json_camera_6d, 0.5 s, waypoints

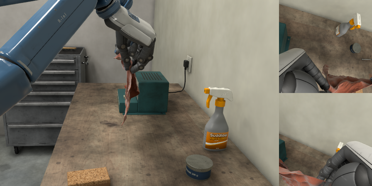R -26 -88 845, -12 77 63, 98 -2 21, 0, tips 21 58 178, 35 74 178, 8 74 179, -14 61 79, -31 60 72. L -70 -153 1029, -34 66 -67, -63 -69 -36, 0, tips 20 -57 177, 23 -75 179, 9 -64 89, -14 -61 80, -31 -59 72. Camera 469, 4 -95 -30
{"right": {"position": [-0.026, -0.088, 0.845], "rotation": [-0.177, -0.641, 0.747, 0.977, -0.022, 0.213], "gripper": 0.000, "thumb": [0.021, 0.058, 0.178], "index": [0.035, 0.074, 0.178], "middle": [0.008, 0.074, 0.179], "ring": [-0.014, 0.061, 0.079], "little": [-0.031, 0.060, 0.072]}, "left": {"position": [-0.070, -0.153, 1.029], "rotation": [0.700, -0.295, -0.651, -0.627, -0.690, -0.361], "gripper": 0.000, "thumb": [0.020, -0.057, 0.177], "index": [0.023, -0.075, 0.179], "middle": [0.009, -0.064, 0.089], "ring": [-0.014, -0.061, 0.080], "little": [-0.031, -0.059, 0.072]}}

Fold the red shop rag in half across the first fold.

{"right": {"position": [-0.020, -0.090, 0.845], "rotation": [-0.177, -0.641, 0.747, 0.977, -0.022, 0.212], "gripper": 0.000, "thumb": [0.023, 0.078, 0.170], "index": [0.032, 0.066, 0.175], "middle": [0.008, 0.062, 0.174], "ring": [-0.015, 0.061, 0.079], "little": [-0.030, 0.059, 0.072]}, "left": {"position": [-0.065, -0.151, 1.032], "rotation": [0.850, 0.010, -0.526, -0.194, -0.924, -0.331], "gripper": 0.000, "thumb": [0.022, -0.074, 0.172], "index": [0.026, -0.056, 0.172], "middle": [0.009, -0.064, 0.089], "ring": [-0.014, -0.062, 0.079], "little": [-0.030, -0.059, 0.072]}}
